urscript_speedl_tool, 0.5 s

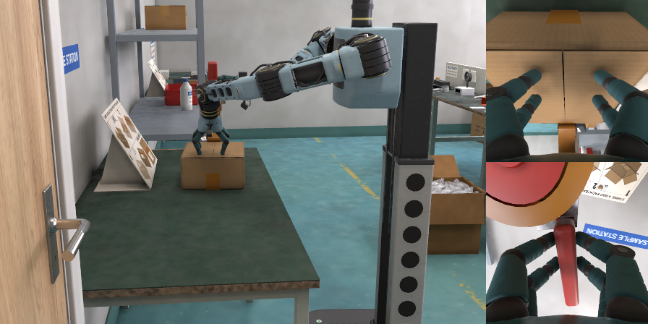R -109 249 2116, -100 0 0, 0 20 -98, 15, tips 18 -16 131, 19 15 130, -19 17 131, -19 -14 130. L -112 443 1933, 0 93 37, -100 0 0, 62, tips 18 40 131, 19 -38 130, -19 -43 131, -19 43 131. Base. Camera 1328, 0 25 97, 100 1 0

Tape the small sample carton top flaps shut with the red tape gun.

speedl(in_tool([-0.011, 0.160, 0.001, 0.00, 0.00, -0.48]), a=5) # right
rq_move(255) # right
set_thumb([0.000, 0.000, 0.000]) # right
set_index([-0.002, -0.001, 0.000]) # right
set_middle([0.000, -0.001, 0.000]) # right
set_ring([0.000, 0.000, 0.000]) # right
speedl(in_tool([0.001, 0.000, -0.001, 0.00, 0.00, 0.00]), a=5) # left
rq_move(97) # left
set_thumb([0.000, 0.000, 0.000]) # left
set_index([0.000, 0.000, 0.000]) # left
set_middle([0.000, 0.000, 0.000]) # left
set_ring([0.000, 0.000, 0.000]) # left
set_base([0.000, 0.000, 0.000])
